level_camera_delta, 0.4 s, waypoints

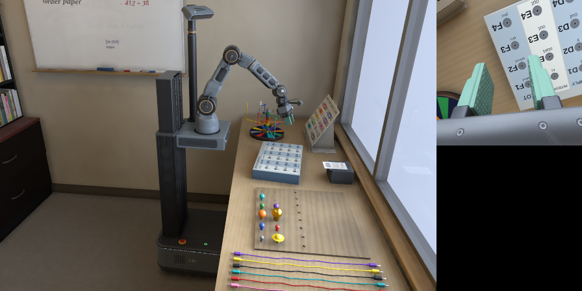R 417 686 1908, 35 92 -18, -43 -2 -90, 42. Base. Camera 896, 0 40 92, 100 -1 0

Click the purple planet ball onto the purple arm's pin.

R462525355498525500500 B500500500
